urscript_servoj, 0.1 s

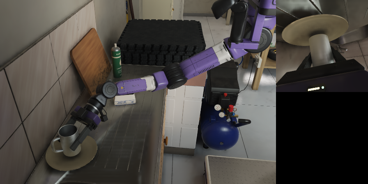R joints -2 56 -47 56 -111 40 -35, 1030 442 886, 43 80 -42, -88 47 0, 70. Torso joints 348. Camera 651 1093 1550, 13 -83 -54, -99 -14 -2
servoj([-0.0366, 0.9702, -0.8120, 0.9836, -1.9398, 0.7030, -0.6137])
rq_move(93)
set_torso([0.348])

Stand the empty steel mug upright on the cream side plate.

servoj([-0.0393, 0.9595, -0.8117, 0.9697, -1.9279, 0.6902, -0.6349])
rq_move(116)
